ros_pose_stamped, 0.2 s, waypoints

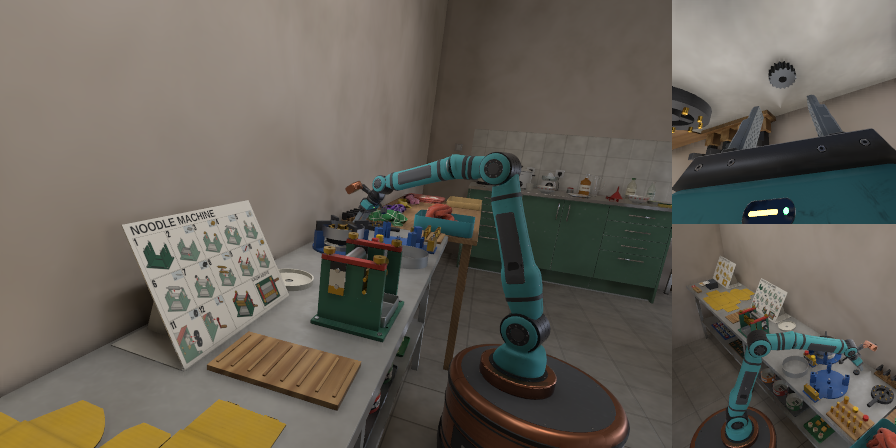R 809 -366 75, 48 -12 -87, 27 96 1, 62. Base. Camera 374 1461 455, 28 -94 -21, -95 -31 8
pose: {position: {x: 0.8086, y: -0.3659, z: 0.0746}, orientation: {x: 0.132, y: 0.958, z: -0.028, w: 0.254}}
gripper: {position: 0.0623}
base: {forward: 0.0000, left: 0.0000, turn_left: 0.000}

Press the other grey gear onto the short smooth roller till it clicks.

pose: {position: {x: 0.8094, y: -0.3676, z: 0.0650}, orientation: {x: 0.132, y: 0.958, z: -0.031, w: 0.254}}
base: {forward: 0.0000, left: -0.0001, turn_left: 0.000}
